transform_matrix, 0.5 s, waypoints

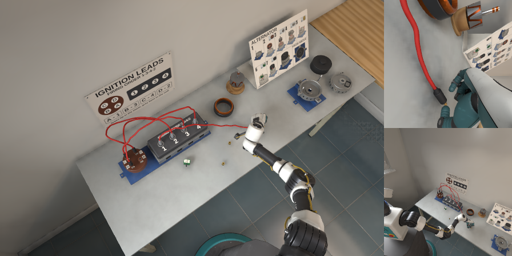R 271 -737 18, -45 -32 -83, 58 -81 0, 18, tips 17 24 107, 17 70 108, 7 44 74, -10 40 66, -22 39 59. Base. Camera 280 16 1374, 21 -37 -90, -87 -48 -1
matrix: 0.678 0.581 -0.451 0.271 0.483 -0.814 -0.322 -0.737 -0.555 0.000 -0.832 0.018; gripper: 0.018; thumb: 0.017 0.024 0.107; index: 0.017 0.070 0.108; middle: 0.007 0.044 0.074; ring: -0.010 0.040 0.066; little: -0.022 0.039 0.059
base: 0.000 0.000 0.000

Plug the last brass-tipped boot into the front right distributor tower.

matrix: 0.681 0.580 -0.448 0.271 0.481 -0.815 -0.324 -0.736 -0.552 0.005 -0.834 -0.001; thumb: 0.016 0.024 0.108; middle: 0.007 0.044 0.073; little: -0.022 0.040 0.059
base: 0.000 0.000 -0.001
